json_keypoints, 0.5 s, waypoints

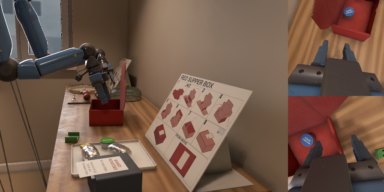R 520 -114 130, 37 -5 -93, -16 -99 -1, 76. L 536 224 157, 28 -65 -70, -96 -20 -20, 40. Base. Camera 527 -1199 359, 15 97 -19, 99 -14 4
{"right": {"points": [476.0, -107.6, 241.4, 527.7, -66.6, 130.3, 512.2, -161.2, 129.5]}, "left": {"points": [502.4, 302.8, 240.7, 507.6, 218.2, 150.5, 565.3, 230.2, 162.7]}, "base": [0.0, 0.0, 0.000]}

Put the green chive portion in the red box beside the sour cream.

{"right": {"points": [468.7, -289.3, 219.1, 529.9, -265.2, 107.9, 488.2, -351.5, 107.5]}, "left": {"points": [502.2, 303.2, 240.6, 507.5, 218.6, 150.4, 565.2, 230.7, 162.6]}, "base": [-0.1, 0.0, 0.000]}
